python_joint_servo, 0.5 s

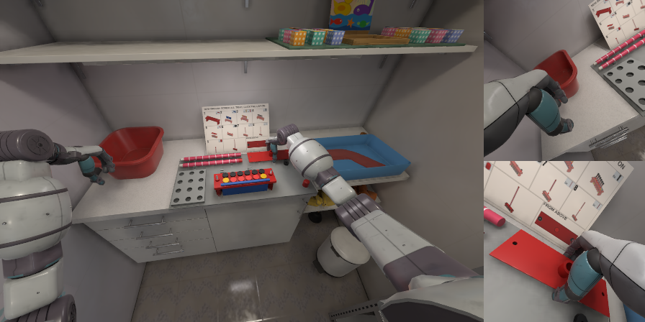R joints 50 28 -31 71 30 -64 18, 864 -306 900, -1 0 -100, 100 -1 -1, 84, tips 21 6 154, 30 110 155, 6 111 155. L joints 29 29 15 113 33 -102 -2, 616 459 1092, -1 0 -100, -100 1 1, 43, tips 21 -26 153, 30 -89 155, 6 -90 154. Torso joints 565. Base. Head -8 42. Camera 116 -12 1552, 74 -10 -67, -14 -99 0
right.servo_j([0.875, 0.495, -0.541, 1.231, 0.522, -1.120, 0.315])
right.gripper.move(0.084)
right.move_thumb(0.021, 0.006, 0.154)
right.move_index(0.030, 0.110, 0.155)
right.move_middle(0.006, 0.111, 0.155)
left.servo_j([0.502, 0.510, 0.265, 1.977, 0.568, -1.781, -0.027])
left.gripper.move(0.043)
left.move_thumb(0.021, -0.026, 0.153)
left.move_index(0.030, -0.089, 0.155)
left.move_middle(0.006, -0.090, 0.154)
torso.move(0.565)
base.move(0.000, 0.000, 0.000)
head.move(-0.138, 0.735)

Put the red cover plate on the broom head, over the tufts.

right.servo_j([0.896, 0.518, -0.548, 1.291, 0.538, -1.179, 0.340])
right.gripper.move(0.069)
right.move_thumb(0.023, 0.044, 0.150)
right.move_index(0.030, 0.085, 0.153)
right.move_middle(0.006, 0.099, 0.153)
left.servo_j([0.504, 0.511, 0.267, 1.980, 0.570, -1.783, -0.026])
left.move_thumb(0.022, -0.026, 0.153)
left.move_middle(0.006, -0.089, 0.154)
